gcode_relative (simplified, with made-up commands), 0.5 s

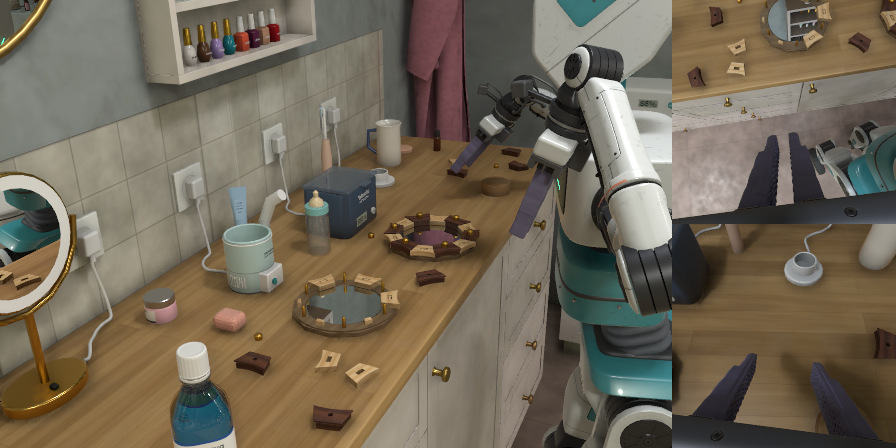R 351 -493 102, 58 -15 -80, -37 -93 -8, 68. L 227 299 269, 31 -9 -94, -28 -96 0, 14. Base. Camera 276 1338 715, 21 -90 -39, -98 -21 -5

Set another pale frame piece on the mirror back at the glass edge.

T1 G91 G1 X-6.0 Y-107.5 Z-12.4 A1.0 B-0.9 C-16.7 S68.5
